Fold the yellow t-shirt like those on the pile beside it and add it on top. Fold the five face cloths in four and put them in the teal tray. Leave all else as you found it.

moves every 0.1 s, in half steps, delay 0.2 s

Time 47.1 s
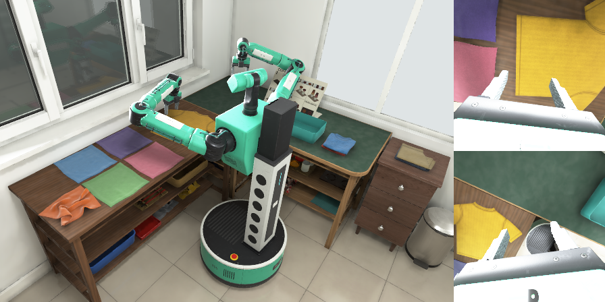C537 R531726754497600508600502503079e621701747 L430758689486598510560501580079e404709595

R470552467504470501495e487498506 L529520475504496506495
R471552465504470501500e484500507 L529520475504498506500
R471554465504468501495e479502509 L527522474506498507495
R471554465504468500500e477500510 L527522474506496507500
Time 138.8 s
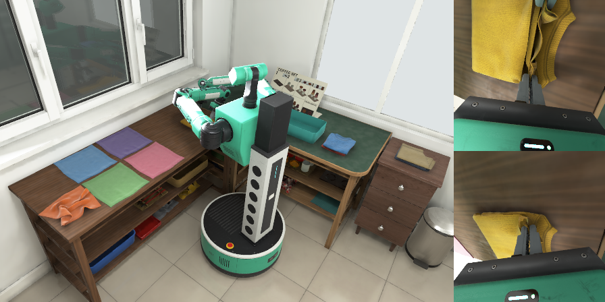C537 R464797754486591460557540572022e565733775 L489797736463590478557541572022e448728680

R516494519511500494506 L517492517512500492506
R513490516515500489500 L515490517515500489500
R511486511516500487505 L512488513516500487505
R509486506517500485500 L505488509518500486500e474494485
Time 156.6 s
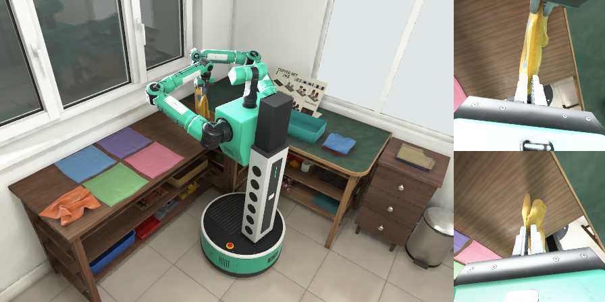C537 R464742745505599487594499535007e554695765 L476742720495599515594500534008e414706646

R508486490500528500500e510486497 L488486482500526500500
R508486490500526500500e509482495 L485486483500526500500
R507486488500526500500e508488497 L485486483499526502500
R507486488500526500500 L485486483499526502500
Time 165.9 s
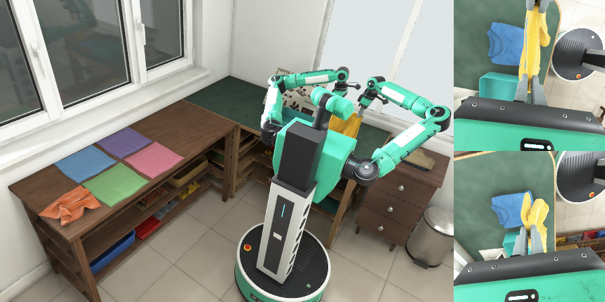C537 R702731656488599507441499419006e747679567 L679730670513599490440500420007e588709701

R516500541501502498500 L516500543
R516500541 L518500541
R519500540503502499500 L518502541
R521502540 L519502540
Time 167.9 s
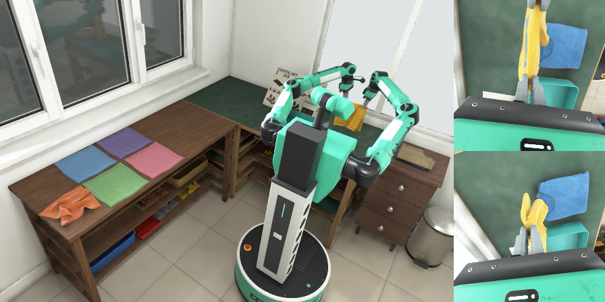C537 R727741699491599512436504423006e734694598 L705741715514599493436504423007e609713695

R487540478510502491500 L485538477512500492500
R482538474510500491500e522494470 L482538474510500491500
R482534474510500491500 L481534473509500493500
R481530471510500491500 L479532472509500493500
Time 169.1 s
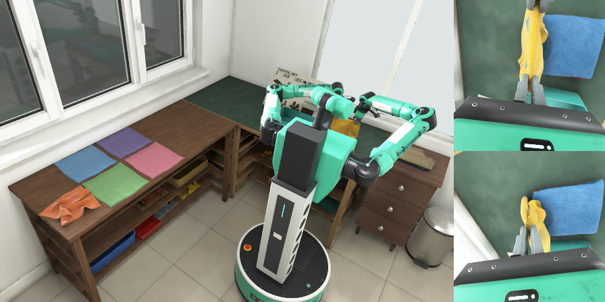C537 R717763683508594532438530427006e746688581 L694763700531594513439530427007e584726704

R481522473507500494500 L481522473506500496500
R485516479506500496500 L485516479503500497500
R491510484503500497500e496494499 L491510486503500497500
L495504491
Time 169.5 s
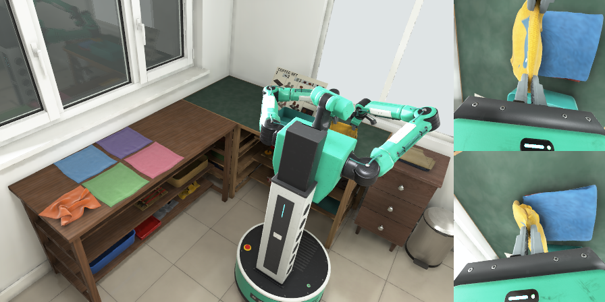C537 R712768678512592537440536429006e747687578 L690768694535592517440536428007e579729705

hold
hold
L501498498
hold
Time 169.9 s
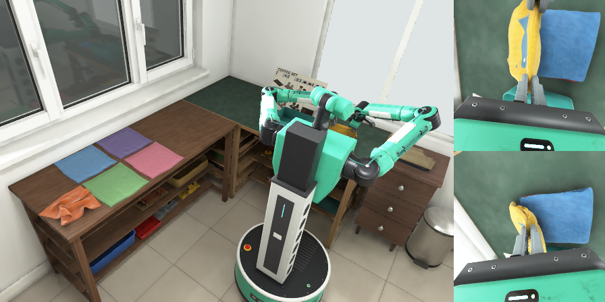C537 R712769676513592537440537429006e746686578 L689769693536592518441537429007e579729705

R499500497 L499498497
R496502494 L496500494
R492504488503500499500 L492504488503500499500
R488506480503500497500 L488508482503500497500
R484510474504500495500 L485510477503500497500e491504501
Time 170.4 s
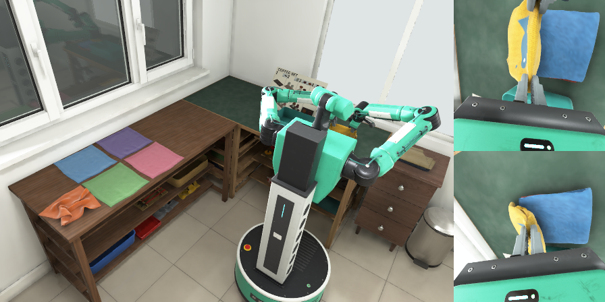C537 R711770676513592538441538429006e746686578 L688770692536591519441538429007e578729705

R482514474506500496500 L482512474506500496500e487502501
R482514474506500496500 L481514471506500496500
R483516472506500496500 L481518471505500498500
R483516472506500496500 L483516472505500498500
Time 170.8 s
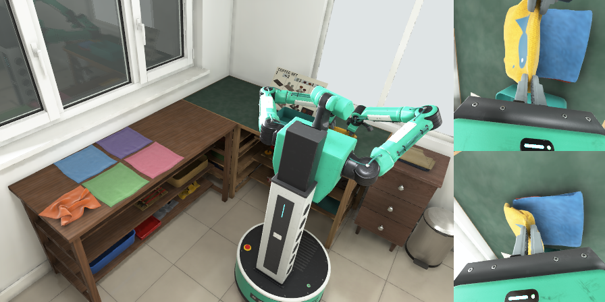C537 R707773670516589542442543431006e746684577 L684773686539589522442543431007e575730705

R483518472504502495500 L482518474506500496500
R482518474507502494500 L484518474507500494500
R482520476507500494500 L484518476507500494500
R484520476507500494500e494502509 L484520476507500494500
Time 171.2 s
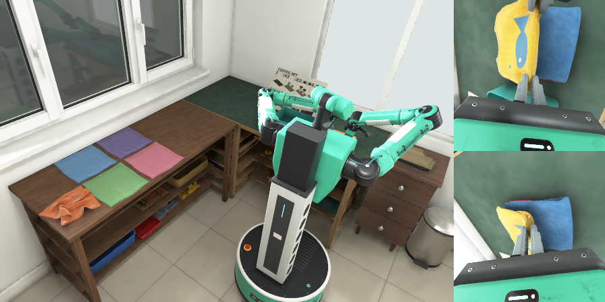C537 R703778664520587545443548433006e746684577 L681778681542587527444548433007e573733705

R485520477507500494500e494504510 L485520477507502494500
R486518480507500494500e498508510 L487518478506502496500
R491512484506500496500e498508510 L489512483505500498500
R494508489503500497500e502506507 L492508488
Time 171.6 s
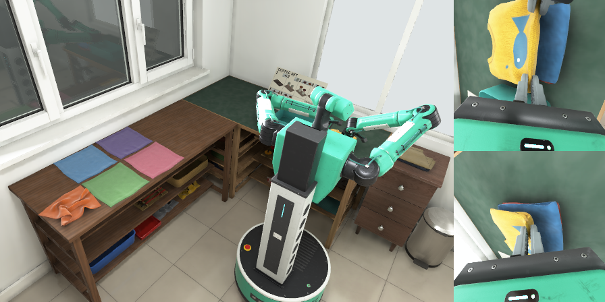C537 R700782660523584549446553435006e745685579 L678782676546584530445553435007e571736705

Re500506506 L496504494501500498500
R499500497 L499500497
hold
hold
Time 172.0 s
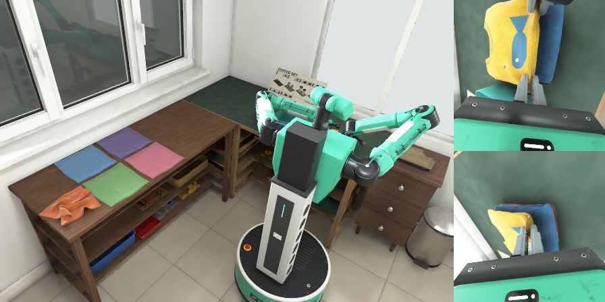C537 R700783659524583550446554436006e745685580 L677783675547583531446554436007e571737705

R500500496503500499500 L499500497503500499500
R498502495503500497500 L498502495505500498500
R497504492507500494500 L497504492506500496500
R497506490509500493500 L495506491507500494500
R496506488509500493500 L493506491509498493500
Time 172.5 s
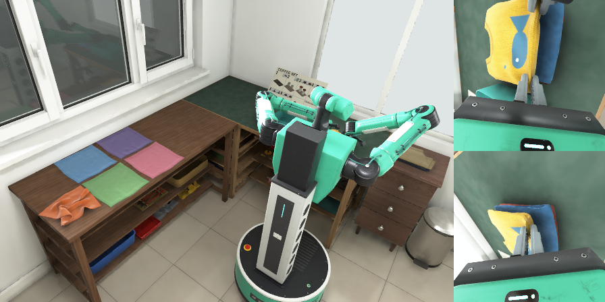C537 R700784659525582552447556437006e745686580 L677783675548582533447556437007e571738705

R495506490509500493500 L494506489509498493500
R495506490507500492500 L495506490509500493500
R495506490507500492500 L495506490509500493500e500508500
R497504492507500494500 L497504492507500494500e500502500
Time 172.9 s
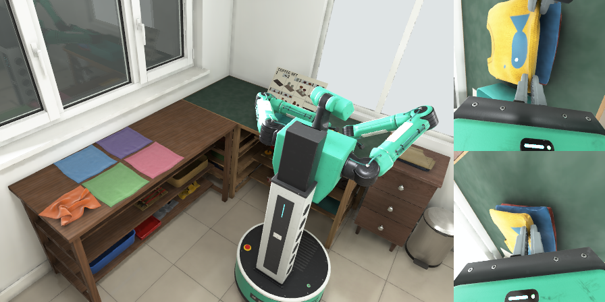C537 R699785656530576557451564441006e745688582 L676785673552576538451564441007e571741705

R498502495505500498500 L498502495
L497500497503500499500
L499498497
hold
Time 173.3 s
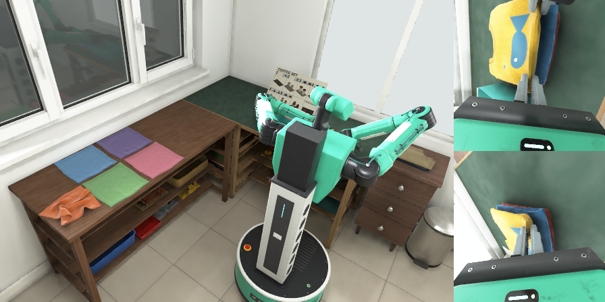C537 R698786655531574560452567443006e745690584 L675786672554573541452567443007e571741705

hold
R499500497 L499502497
R499504497501502498500 L499506497
R501506498 L499506497
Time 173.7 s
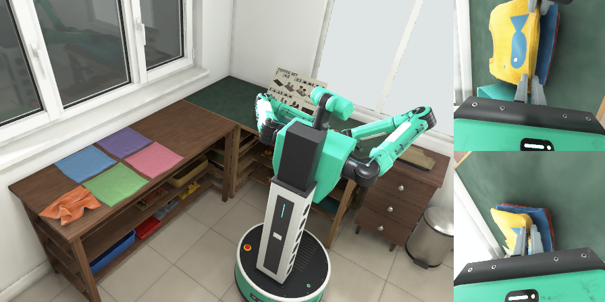C537 R698787655531574560452567443006e745690584 L675787672554573541453567443007e571741705

R501504498500500500513 L499504497500500500512
R500502496500500500500 L499502497
R495500491497500501503e495494502 L495500491497502503507
R486486475488500508500e498476484 L482486476487502510500
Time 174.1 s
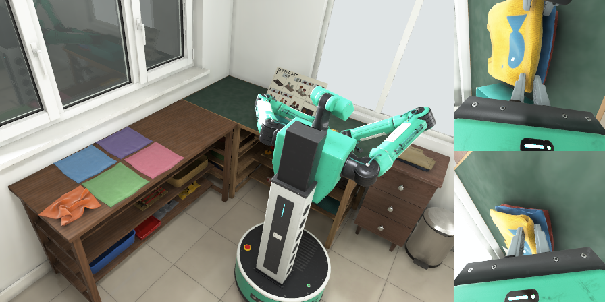C537 R698788655532574560452567443022e745691585 L675788672554573541452567443022e571742705

R477470459478500517500e505462461 L472470463478500517500
R484464464477500521500e508462452 L475464471475498520500
R496466477477500519500 L484466487477500519500
R503466486480500518500 L487466499480500518500
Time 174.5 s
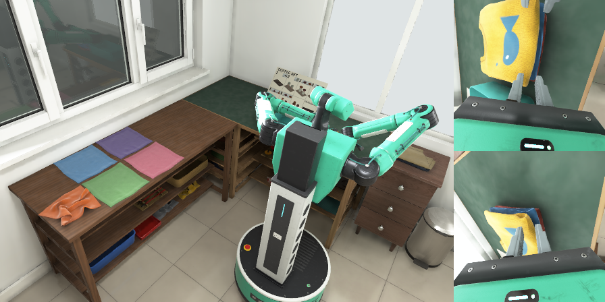C537 R695783649524583550446554435022e745684578 L671783666546583530446553435022e571737705

R504464489481500516500 L486464503481500516500
R507462488482500514500 L487462501483500515500
R507462488482500512500 L488462502486500514500
R507462488484500509500 L490462505488500515500
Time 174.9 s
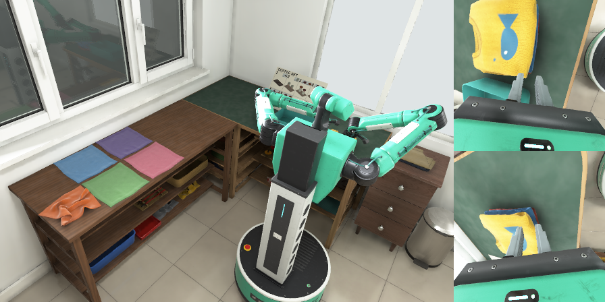C537 R696774646512593535440535428022e747680569 L667775667534593517440535428022e569731705

R509462493485500505500e500490483 L490462509492498514500
R510462495487500506500e499490487 L492460510495498513500
R514460497485502505500e503496488 L493460512495498513500
R518458498486502503500 L495460513492500514500
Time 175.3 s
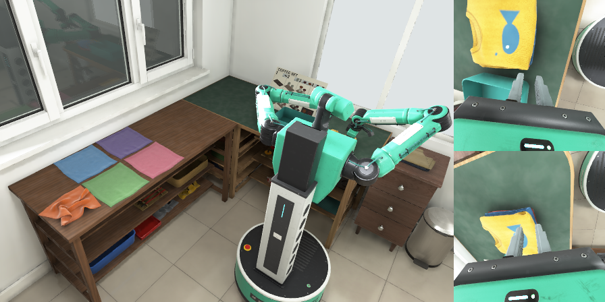C537 R698768645508596526439525425022e748677564 L666768669525596512437525426022e570726705

R517460500486500503500 L496460516492500514500
R518458503488500504500 L497458518495498513500
R520458504487502506503 L498456521495498513503
R522456504485502505500 L498456521492500514500
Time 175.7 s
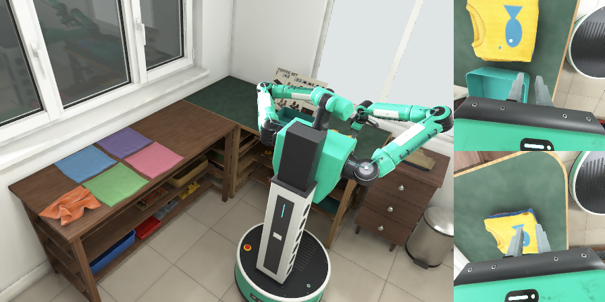C537 R702759645505599515437515424022e748677562 L665759673515599507436515425022e572721704

R523456507486500503500 L499456523493500512500e517476496
R522458511488500504500 L499458525495498513500e517476496
R520462508488502504500 L498462521496498511500e519476495
R516472504490502503500 L500470515496500509500e510476495
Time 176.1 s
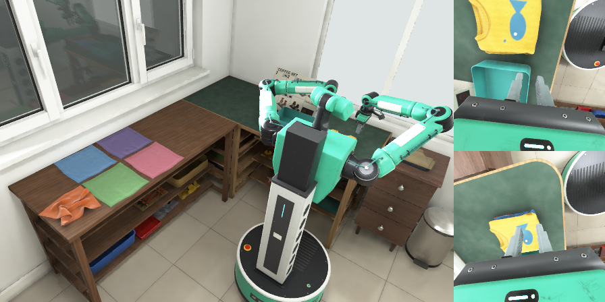C537 R707749647502600505436505423025e748677562 L665750678505600502436504424025e575716704

R510480502496500500500 L500478511498500506500e506478496
R504488500498500499500 Le503488497
L498496499
hold
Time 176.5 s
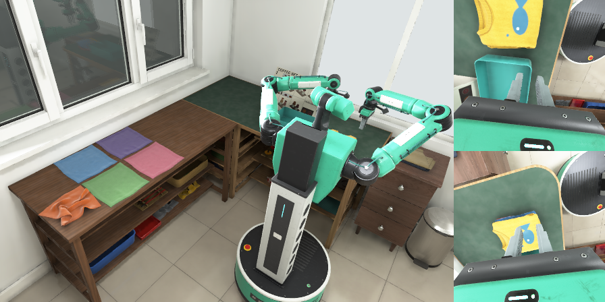C537 R710745648501600500436501423025e747676563 L665745681500600500436500424025e576711703

hold
hold
B500501503
B500504509
B499507516
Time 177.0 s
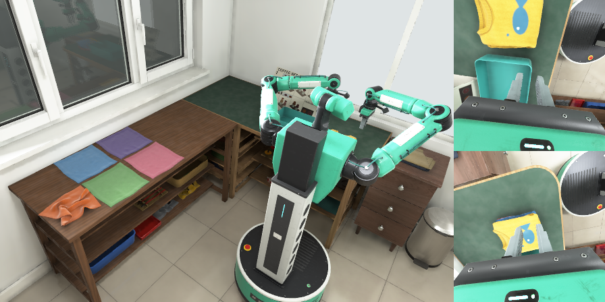C537 R710745649501600500436501423025e747676564 L665745681500600500436500423025e576711703

B499509522
B499512529
B499515535
B498517541
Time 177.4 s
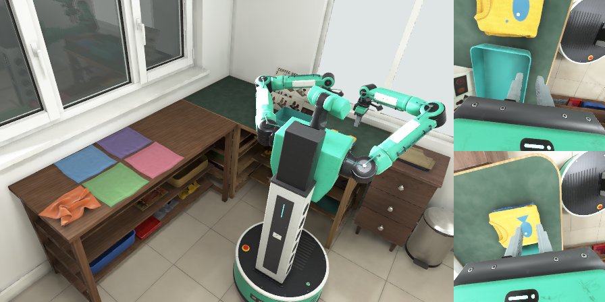C537 R700745657501600500441501419025e743676575 L653745686500600500441500419025e563711702

B498519547
B498521552
B497523557
B497526562
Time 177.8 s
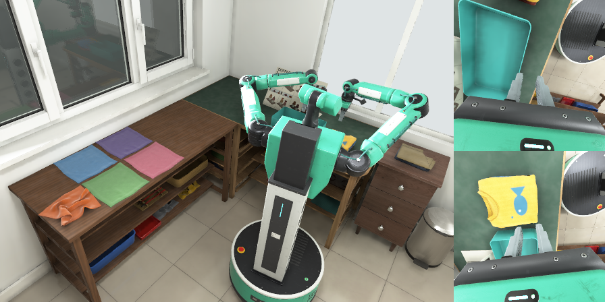C537 R674745675501600500455501411025e732676597 L623745696500600500455500411025e536711698

B497528567
B496529571
B495530574
B496531577
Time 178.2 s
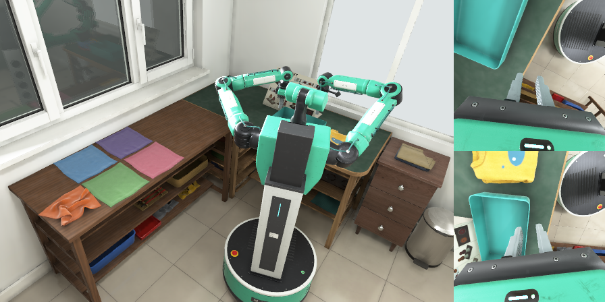C537 R642745689501600500472501404025e710676626 L588745701500600500471500404025e498711685

B496532580
B495534582
B495535583
R497496497500500500500 B495534584
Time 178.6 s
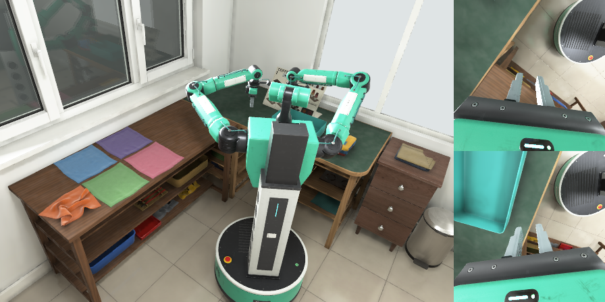C537 R596745699500600500495500400025e677676653 L541745697500600500495500400025e457711661

B495534585
B495535585
B495535584
B495534583
